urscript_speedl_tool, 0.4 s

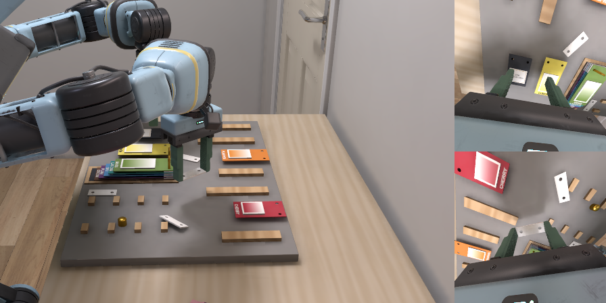R -54 528 1001, 0 100 -1, -75 -1 -66, 55. L -155 522 1258, 1 100 0, 8 0 -100, 65. Base. Camera 1410, 1 44 90, 100 -3 0

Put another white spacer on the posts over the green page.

speedl(in_tool([-0.150, -0.041, -0.034, 0.00, 0.00, -1.56]), a=5) # right
rq_move(150) # right
speedl(in_tool([0.000, 0.000, 0.000, 0.00, 0.00, 0.00]), a=5) # left
rq_move(104) # left
set_base([0.000, 0.000, 0.000])
